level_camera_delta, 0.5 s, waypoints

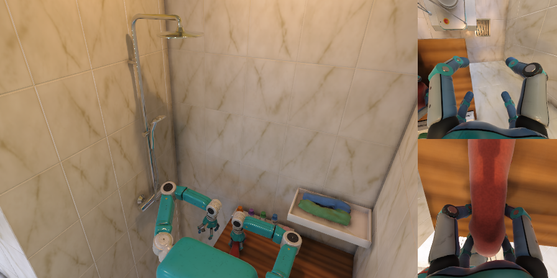R 161 1310 1044, 0 100 1, 42 1 -91, 43, tips 0 -32 123, 25 0 123, 0 24 123, -24 0 122. L -12 1237 1088, -17 98 10, -95 -14 -28, 84, tips 0 49 123, 48 0 123, 0 -49 123, -49 0 123. Base. Camera 1357, 0 49 87, 100 0 0

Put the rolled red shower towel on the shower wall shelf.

R516452494502515499498t500501499i500500500m500499500r501500500 L500500500500500500501t500500500i500500500m500500500r500500500
